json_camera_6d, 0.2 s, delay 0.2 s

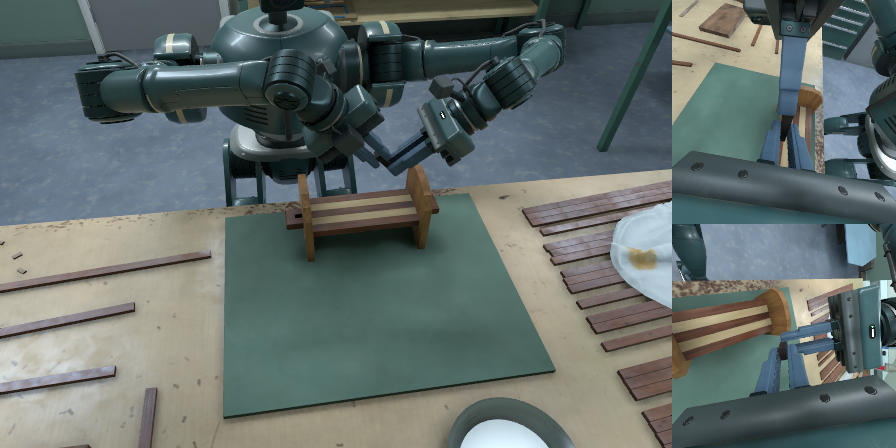R 67 -108 795, 60 38 70, 76 -52 -38, 12. L 97 -98 818, -76 52 39, -14 -71 69, 11. Base. Camera 735, 0 -70 -72
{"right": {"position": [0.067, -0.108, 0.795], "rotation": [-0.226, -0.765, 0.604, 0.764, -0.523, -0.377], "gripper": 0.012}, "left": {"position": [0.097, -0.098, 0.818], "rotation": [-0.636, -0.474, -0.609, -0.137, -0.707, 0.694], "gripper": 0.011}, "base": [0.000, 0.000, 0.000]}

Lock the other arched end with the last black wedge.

{"right": {"position": [0.067, -0.108, 0.795], "rotation": [-0.227, -0.764, 0.604, 0.764, -0.524, -0.377], "gripper": 0.000}, "left": {"position": [0.097, -0.098, 0.818], "rotation": [-0.637, -0.475, -0.607, -0.135, -0.707, 0.695], "gripper": 0.028}, "base": [0.000, 0.000, 0.000]}
